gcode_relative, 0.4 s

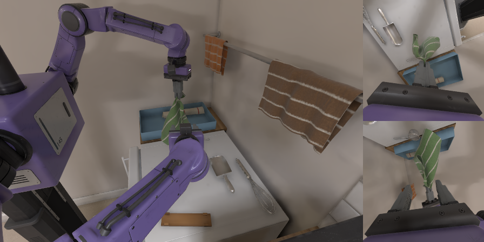R 528 -95 299, 16 94 -31, -99 16 0, 61. L 546 82 342, 0 0 -100, -83 56 0, 3. Base. Camera 430 -536 644, 16 81 -57, 98 -22 -2

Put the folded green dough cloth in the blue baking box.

T1 G91 G1 X0.9 Y1.6 Z1.1 A0.5 B0.3 C-0.3 S61.0
T2 G91 G1 X0.2 Y0.1 Z-0.3 A-0.4 B-0.2 C16.2 S0.0
